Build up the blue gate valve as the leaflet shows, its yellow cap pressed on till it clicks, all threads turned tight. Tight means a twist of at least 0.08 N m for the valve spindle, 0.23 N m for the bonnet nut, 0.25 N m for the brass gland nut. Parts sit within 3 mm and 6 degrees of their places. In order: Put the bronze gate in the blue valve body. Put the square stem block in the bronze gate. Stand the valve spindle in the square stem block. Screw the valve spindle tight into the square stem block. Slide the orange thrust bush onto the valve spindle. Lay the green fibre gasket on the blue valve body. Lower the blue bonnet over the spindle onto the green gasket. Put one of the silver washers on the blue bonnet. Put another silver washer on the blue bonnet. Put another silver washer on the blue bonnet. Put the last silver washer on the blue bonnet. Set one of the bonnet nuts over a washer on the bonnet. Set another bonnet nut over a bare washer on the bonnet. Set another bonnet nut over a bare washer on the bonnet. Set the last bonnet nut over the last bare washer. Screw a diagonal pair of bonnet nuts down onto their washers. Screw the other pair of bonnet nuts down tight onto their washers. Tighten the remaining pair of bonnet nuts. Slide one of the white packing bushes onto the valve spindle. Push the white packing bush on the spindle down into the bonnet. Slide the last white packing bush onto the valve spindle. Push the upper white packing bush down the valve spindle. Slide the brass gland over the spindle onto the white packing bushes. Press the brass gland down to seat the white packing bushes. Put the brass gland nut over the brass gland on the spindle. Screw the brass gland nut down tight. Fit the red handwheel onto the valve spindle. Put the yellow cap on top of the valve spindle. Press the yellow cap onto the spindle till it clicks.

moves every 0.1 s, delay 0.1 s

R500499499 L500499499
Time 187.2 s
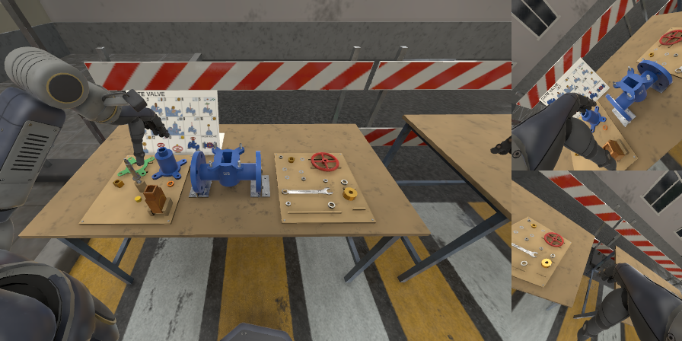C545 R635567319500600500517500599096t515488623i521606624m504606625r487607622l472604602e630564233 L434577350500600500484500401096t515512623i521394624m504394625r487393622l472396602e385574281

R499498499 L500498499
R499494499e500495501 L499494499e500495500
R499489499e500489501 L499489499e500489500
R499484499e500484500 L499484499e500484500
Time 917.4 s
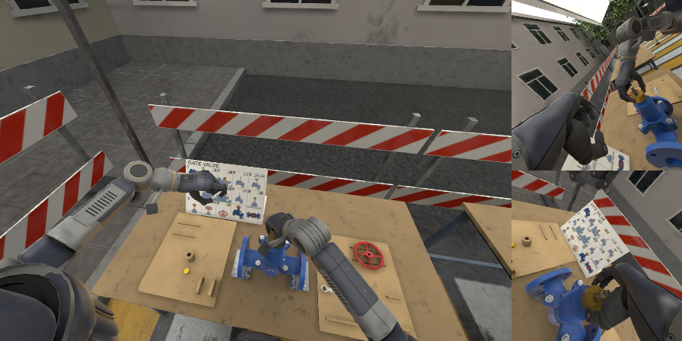C545 R518655325499600500463500593042t515518624i524574625m506575625r491540558l479540553e574631245 L470628346544589509413545481013t518473607i517433607m506457574r490460566l478461559e390597271

R501500499500552499500e485492539
R501499499500552499500
R501499499500548499500r500501499
R500499499500530499500
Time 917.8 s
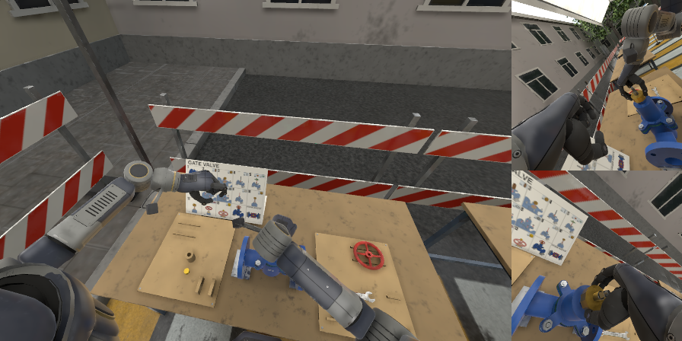C545 R518655325500600500549500587042t516518624i524574625m506575625r490541557l478541551e566629259 L470629346544589509413545481013t518473607i517433607m506457574r490460566l478461559e390597271

hold
hold
R501499499500500500500
hold
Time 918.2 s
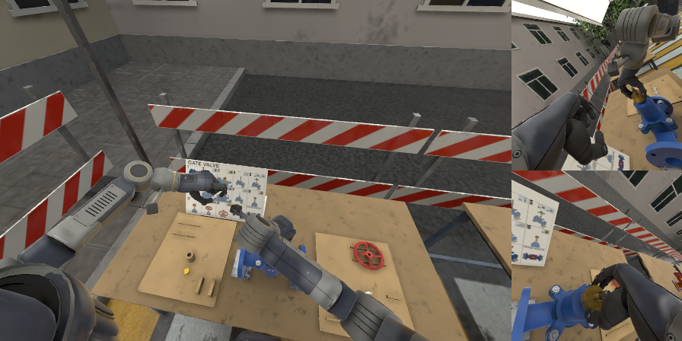C545 R518655325500600500570500571042t515518624i524574625m506575625r490542556l478541551e561627264 L470628346544589509413545481013t518473607i517433607m506457574r490460566l478461559e390597270

hold
Rt501511498i499495499m500494498
R501499499500499501500t501500500i500499500m500499500
R500499499500498501500t500498500i500502500m500501500
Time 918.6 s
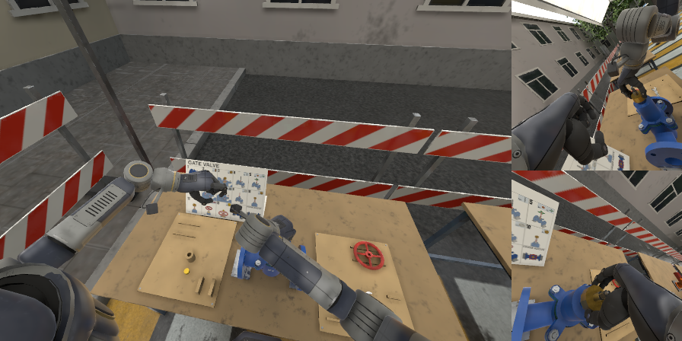C545 R518655325500600500570500571042t515517624i524574625m506575625r490542556l478541551e561627264 L470628346544589509413545481013t518473607i517433607m506457574r490460566l478461559e390597271

R500499498500493500500t500498500i500503500m500503500
R500500498500475500500t500497500i500504500m500504500e516505485
R501500498500458500500t500495500i500506500m500506500r500499502l500499501
R502499497500450500500t500496500r500497503l501497503
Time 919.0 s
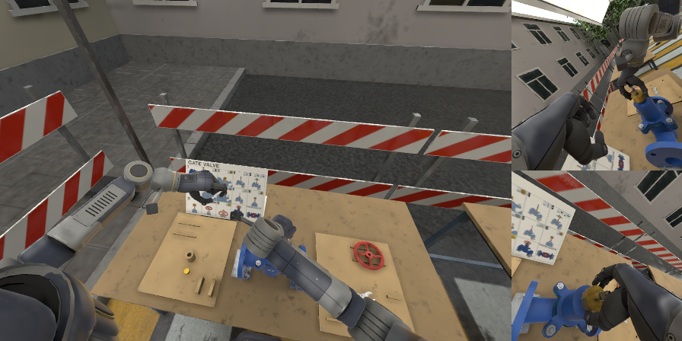C545 R518655325500600499548501588050t515514624i524578625m506579626r490542556l478541551e565628261 L470629346545589509413545481013t518473607i517433607m506457574r490460566l478461559e391597270

R501499497500448500500t500498500r500499506l501498505e518508463
R501499498501448501500r500500504
R501499499501448501500r500499503l500500502e522496490
R501500499500448500500r500500502l500501503
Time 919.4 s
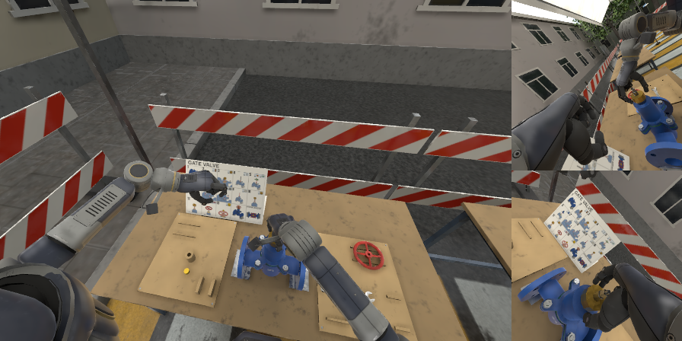C545 R517654325500600500472500596056t515511624i524582625m506583626r490540562l479539556e572632246 L470628346544589509413545481013t518473607i517433607m506457574r490460566l478461559e390598271

R502501499500448500500r500500502
R502500499500448500500r500500502
R503500498499448500500r500500502l500500501
R502499499499448500500r500500502
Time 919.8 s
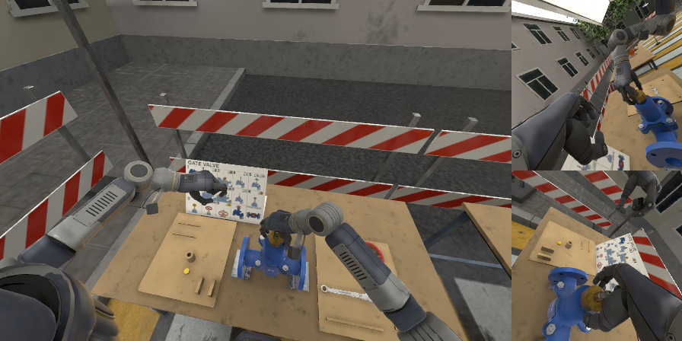C545 R518655325501600501412501547056t515511624i524582625m506583626r490540564l478540558e586624254 L470629346544589509413545481013t518473607i517433607m506457574r490460566l478461559e390598271

R501498499499448501500l500499501
R500498499499448501500m501500500
R501499500500448500500
R501499500500448500500
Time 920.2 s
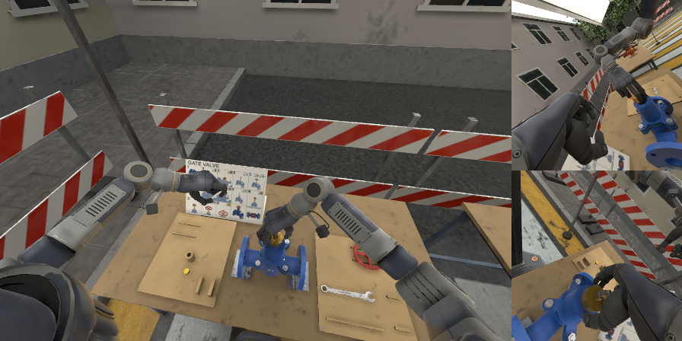C545 R518655325501600500405501470056t515511624i524582625m506583626r490540566l478539559e589612273 L470629346544589509413545481013t518473607i517433607m506457574r490460566l478461559e390598270

R500498499500452501500e472472539
R500498499500470501500
hold
hold
